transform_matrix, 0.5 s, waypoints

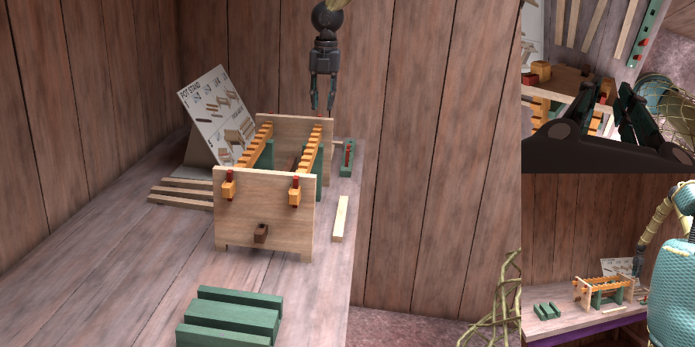R 655 -328 239, 1 1 -100, -100 6 0, 30. Base. Camera 610 1067 621, 14 -91 -40, -99 -16 0
matrix: -0.064 -0.998 0.005 0.655 -0.998 0.064 0.013 -0.328 -0.013 -0.005 -1.000 0.239; gripper: 0.030
base: 0.000 0.000 0.000

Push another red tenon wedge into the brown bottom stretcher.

matrix: -0.063 -0.998 0.013 0.613 -0.986 0.064 0.155 -0.394 -0.156 -0.003 -0.988 0.197
base: 0.000 0.000 -0.001
